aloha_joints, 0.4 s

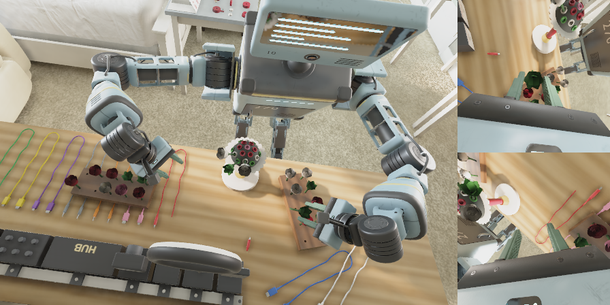R joints 152 76 -109 106 -55 95 -10, 412 -362 213, -17 39 -90, 64 -66 -41, 53. L joints 123 15 -74 62 122 -105 -58, 534 38 232, -46 -38 -80, -84 47 27, 36. Torso joints 353. Base. Camera 743 -220 880, -51 4 -86, -4 100 7
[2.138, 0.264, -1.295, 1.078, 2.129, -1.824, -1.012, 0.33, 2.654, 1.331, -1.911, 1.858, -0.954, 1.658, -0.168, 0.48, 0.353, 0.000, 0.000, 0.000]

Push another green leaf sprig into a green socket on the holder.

[2.034, 0.128, -1.245, 0.970, 2.428, -1.819, -0.755, 0.28, 2.639, 1.373, -1.934, 1.870, -1.361, 1.668, -0.050, 0.48, 0.351, 0.000, 0.000, 0.000]
